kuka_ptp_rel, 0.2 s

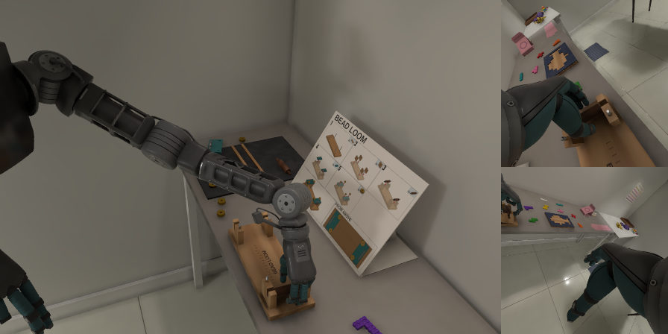R joints 45 42 -39 138 40 -110 60, 433 -155 298, 0 0 -100, 100 0 0, 96, tips 15 -12 123, 24 105 124, 6 106 125, -10 40 66. L joints 55 19 -27 37 55 -69 -43, 698 293 59, -17 4 -99, -76 63 16, 41, tips 16 -17 124, 24 -74 125, 6 -74 126, -10 -41 59. Torso joints 410. Base. Camera 971 -333 866, -43 71 -56, 85 52 0

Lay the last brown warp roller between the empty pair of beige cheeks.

L: PTP_REL {A1 -0.04, A2 0.01, A3 0.00, A4 0.05, A5 0.00, A6 0.00, A7 0.02}
L: GRIP(42.3)
L: SET_thumb({thumb_x -1.0, thumb_y -2.3, thumb_z 0.3})
L: SET_index({index_x 0.1, index_y 1.0, index_z -0.1})
L: SET_ring({ring_x 0.0, ring_y 0.6, ring_z 2.5})
